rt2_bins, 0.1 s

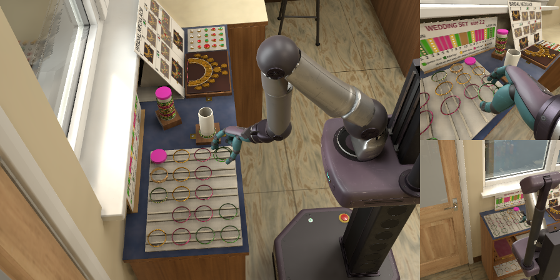R 460 -100 90, 50 27 -82, 56 -83 7, 57, tips 15 11 124, 23 83 126, 6 83 125, -10 41 62, -22 39 56. Base. Camera 451 798 1297, 3 -62 -78, -100 3 -6

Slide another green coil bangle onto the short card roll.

0 132 115 139 126 128 119 144 128 128 128 128 128 128 128 128 128 128 128 128 128 128 128 128 128 128
